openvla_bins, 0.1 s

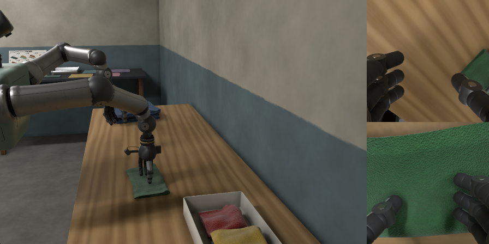R -152 230 1461, -1 96 30, -27 -29 92, 59, tips 0 -39 145, 23 37 147, 0 37 146, -23 38 146. L -314 -8 1665, 24 92 32, 80 0 -60, 55, tips 0 37 145, 23 -35 146, 0 -35 146, -23 -36 147. Base. Camera 674, 0 -96 -29

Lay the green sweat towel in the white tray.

128 129 129 128 128 128 122 128 128 128 128 128 128 128 128 128 128 128 128 128 128 128 128 128 128 113 128 128 128 128 128 128 128 128 128 128 128 128 128 128 128
